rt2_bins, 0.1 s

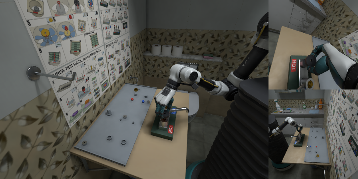R 429 -210 140, 0 0 -100, 87 50 0, 40, tips 15 17 124, 24 73 125, 7 72 125, -10 42 56, -22 42 51. Base. Camera 659 284 638, -13 -83 -55, -98 18 -3

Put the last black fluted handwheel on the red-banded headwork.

0 128 128 127 128 128 128 189 128 128 128 128 128 128 128 128 128 128 128 128 128 128 128 128 128 128
